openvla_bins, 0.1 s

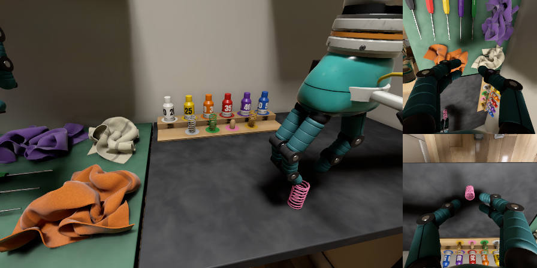R 148 46 247, -2 84 54, -97 11 -21, 34, tips 0 -26 146, 12 25 147, -12 25 147. L -239 -51 201, -6 66 74, -17 -74 65, 30, tips 0 24 145, 12 -24 146, -12 -23 146. Base. Head -14 29. Camera 234, 0 -88 -48

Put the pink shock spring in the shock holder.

128 133 130 128 128 128 68 128 128 128 128 128 128 128 128 128 128 128 128 128 128 128 60 128 128 128 128 128 128 128 128 128 128 128 128 128 128
